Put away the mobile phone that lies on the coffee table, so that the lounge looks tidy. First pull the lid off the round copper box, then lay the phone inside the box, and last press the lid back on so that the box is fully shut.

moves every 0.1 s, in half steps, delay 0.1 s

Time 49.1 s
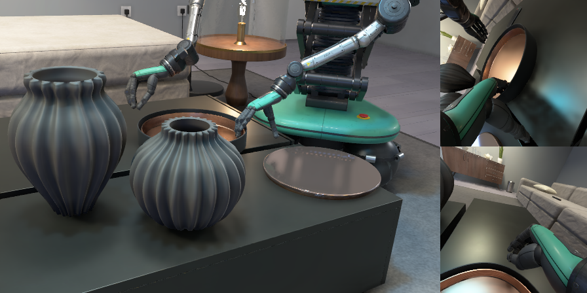C522 R447610598479589459403475495004t515537624i521556626m504556625r488557622l473557609e492526686 L538632607501597474600500507096t515512623i521392623m504394626r488393622l472396602e631540627

R509526506t500489500m500511500l499512500
R507526505l500509499e501502496 L498506498i501503501
R505524503 Li501502501
R500524502 L500508500
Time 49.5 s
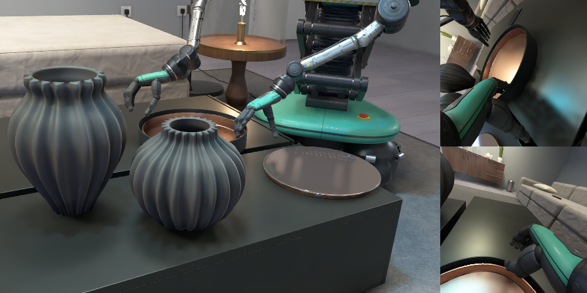C522 R449614599479589459403475495035t515522624i521572625m504571625r488572622l472573609e494528686 L537632607502597474600500508096t515512623i521396625m504394626r488393622l472396602e631540627

R502526502l500501500 L500508500i501500500
R500524500 L498508500i501500500
R500526500
R500528498 L498506500
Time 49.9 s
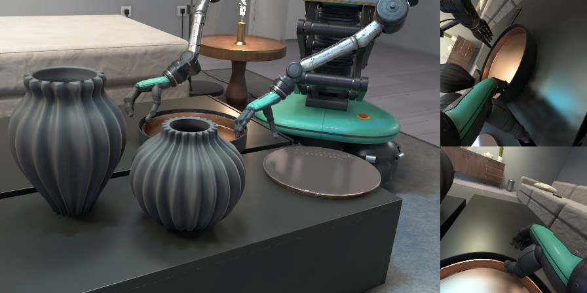C522 R449619599479589459403475495036t515521624i521572625m504572625r488573622l472575609e496530684 L537633607502597474600500508096t515512623i521396625m504394626r488393622l472396602e630540627

R498528498 L500506500i500499500
R500530500 L500506500
R500532502 L500506500
R500526500
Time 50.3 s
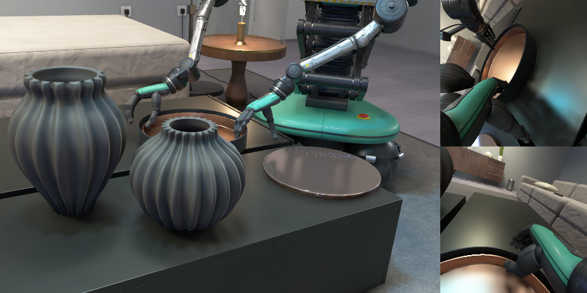C522 R449624599479589459403475495036t515521624i521572625m504572625r488573622l472575609e499533681 L537633607502597474600500507096t515512623i521394624m504394626r488393622l472396602e630540628

R500520500 L500506500
R498512500
hold
Li500501501
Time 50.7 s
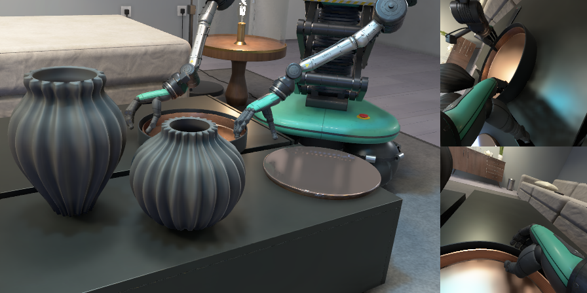C522 R449628599479589459403475495036t515521624i521572625m504572625r488573622l472575609e502535678 L537633607502597474600500507096t515512623i521394624m504394626r488393622l472396602e629540628

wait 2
R496502499 L500504500
R490502500 L502502500
R486502499 L506502499
R484504499 L508502499
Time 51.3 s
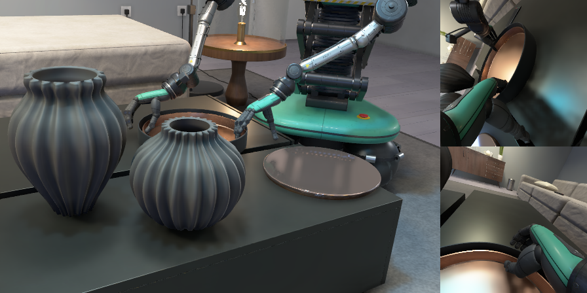C522 R448628599479589459403475495036t515521624i521572625m504572625r488573622l472575609e502535678 L538633607502597474600500507096t515512623i521394624m504394626r488393622l472396602e630540628

R483504497 L512502500
R484502499t500504499 L516502501
R484498499 L514498501i500505502
R486492501t500509499 L514494499i500507502
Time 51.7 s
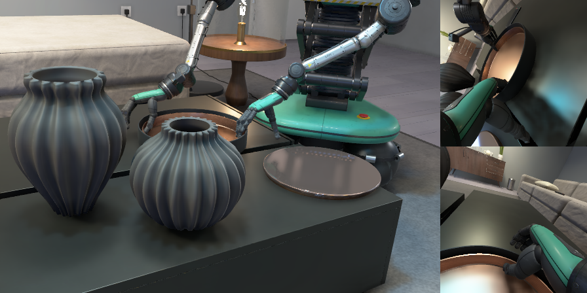C522 R446628598480589459403475495043t515515625i521572625m504572625r488573622l472575609e502535676 L539633608502597474600500507096t515512623i521390622m504394626r488393622l472396602e633541627

R488482500t500513499 L510488498i500511504
R490472502t501515499 L508480499i500512504
R490462500t501517499 L506468499i500514505
R492456499t502518498 L506462499i500513504
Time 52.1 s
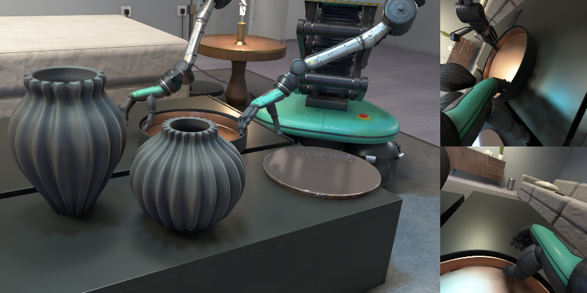C522 R445625598480589459403476495045t514513625i521572625m504572625r488573622l472575609e500533679 L540629608502597474600500507096t515512623i521392623m504393625r488392621l472396602e636541625

R492452501t502519498e463464529 L504458497i500514504
R494452501t502517498 L502458498m500501500
R492458501t502517497 L502462500i500509502
R500472500t500499500 L500470502i500495499
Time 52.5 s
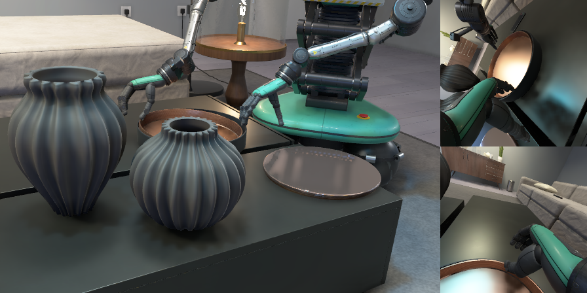C522 R444615599479589459403475495030t516527624i521572625m504572625r488573622l472575609e494528684 L541621607502597474600500508096t515512623i521404627m504394625r488393622l472396602e641540621

R500484498t499491501 L498482500i500489497
Rt499490501 Li500490497
Rt499494501
hold
